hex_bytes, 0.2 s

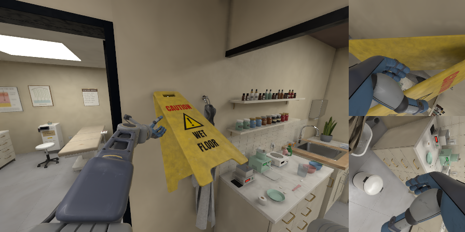R 728 631 146, 47 86 -20, -5 25 97, 80, tips 12 -7 104, 18 85 105, 3 86 105, -11 86 102. L -67 153 569, 57 -41 71, 4 -85 -53, 60, tips 12 -3 104, 17 -76 105, 3 -75 105, -11 -76 102. Head -26 12. Camera 1804, 0 20 98, 100 0 0

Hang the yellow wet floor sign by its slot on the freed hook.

80080180080080080000080080080080080080080080080080080080080284D67580080080041A800800800800800800800800800800800800800800
